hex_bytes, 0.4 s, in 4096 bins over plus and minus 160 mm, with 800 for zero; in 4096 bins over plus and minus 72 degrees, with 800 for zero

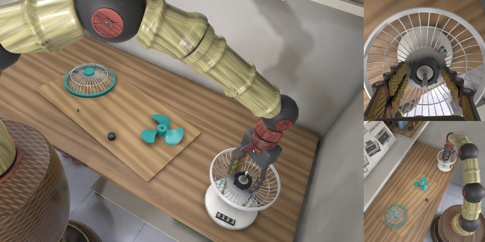R 272 702 457, -1 100 0, 55 1 -84, 66. Camera 866, 9 72 69, 99 -12 0

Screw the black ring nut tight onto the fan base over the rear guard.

7FB8027FF7FD7FF2CB80D
